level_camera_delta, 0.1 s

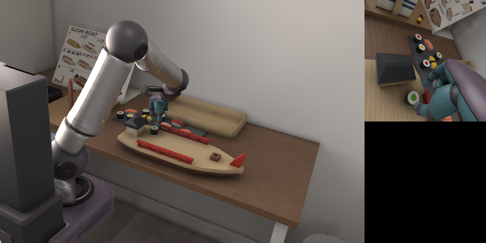R -37 625 1202, 0 100 0, -44 0 90, 21, tips 15 22 125, 15 72 125, 6 43 73, -10 40 66, -21 39 59. Base. Camera 721, 5 46 89, 100 -10 0

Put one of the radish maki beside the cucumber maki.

R506490558500490500499t500500500i500500500m500500500r500500500l500500500 B500500500
